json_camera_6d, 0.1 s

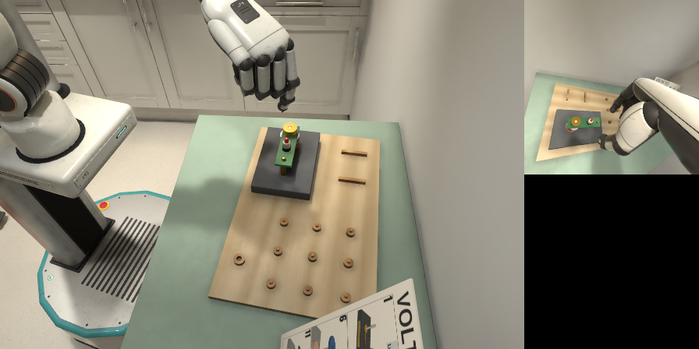R 8 -153 701, 7 65 76, 74 48 -48, 38, tips 21 26 177, 22 107 178, 8 62 105, -14 57 93, -30 56 84. Camera 670, -5 -64 -77
{"arm": {"position": [0.008, -0.153, 0.701], "rotation": [0.672, -0.593, 0.443, 0.737, 0.480, -0.475], "gripper": 0.038, "thumb": [0.021, 0.026, 0.177], "index": [0.022, 0.107, 0.178], "middle": [0.008, 0.062, 0.105], "ring": [-0.014, 0.057, 0.093], "little": [-0.030, 0.056, 0.084]}}

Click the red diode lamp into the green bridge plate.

{"arm": {"position": [-0.013, -0.163, 0.696], "rotation": [0.672, -0.590, 0.448, 0.738, 0.486, -0.468], "gripper": 0.037, "thumb": [0.021, 0.026, 0.177], "index": [0.022, 0.107, 0.178], "middle": [0.008, 0.062, 0.105], "ring": [-0.014, 0.057, 0.094], "little": [-0.030, 0.055, 0.085]}}
